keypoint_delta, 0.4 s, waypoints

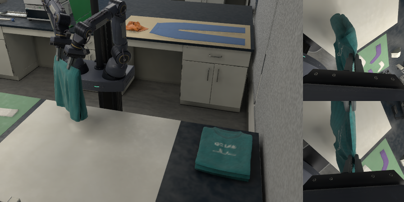R -527 725 1608, -14 91 -40, -70 -38 -60, 6. L -442 725 1503, -41 91 -7, -70 -37 -61, 5. Base. Camera 1128, 0 53 85, 100 0 0

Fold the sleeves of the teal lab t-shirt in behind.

R485501511476498505476501520 L446501487498501535497497520
